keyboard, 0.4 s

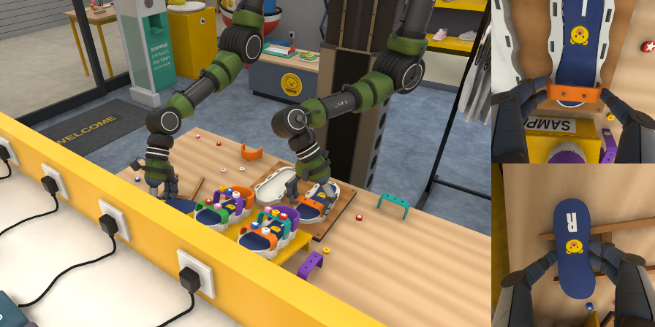R -251 668 769, 0 100 0, 29 0 96, 44, tips 0 -31 145, 12 29 147, -12 31 147. L 150 640 724, 0 100 1, 80 1 -60, 75, tips 0 47 145, 12 -45 146, -12 -45 146. Base. Camera 691, -2 57 82, 100 3 0

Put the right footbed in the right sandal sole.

R> r1 w1 x15 L> f19 x15 thumb 0 -5 -5 index 0 7 -3 middle 0 7 -3
